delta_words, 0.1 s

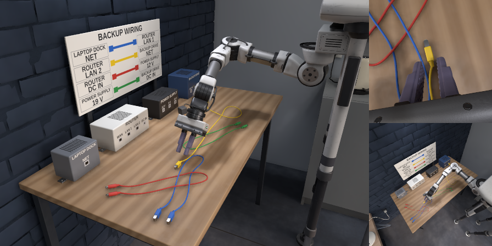R -12 545 914, -35 83 -44, -87 -11 49, 20. Base. Camera 597, 0 43 90, 100 1 0

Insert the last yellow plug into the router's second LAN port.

R left 2 down 6 near 14 tipaway 6 ccw 1 tipleft 4 B500500500
